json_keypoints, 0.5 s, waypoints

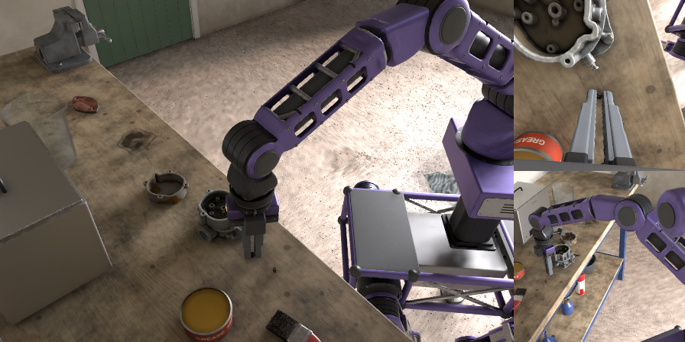R 545 362 919, 1 -2 -100, -97 -25 -1, 7. Camera 490 824 1548, 7 -73 -68, -100 -10 0
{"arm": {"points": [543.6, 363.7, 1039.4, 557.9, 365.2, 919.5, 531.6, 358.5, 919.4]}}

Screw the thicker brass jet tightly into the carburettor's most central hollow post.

{"arm": {"points": [544.4, 363.4, 1062.5, 553.9, 365.8, 942.5, 535.6, 357.8, 942.5]}}
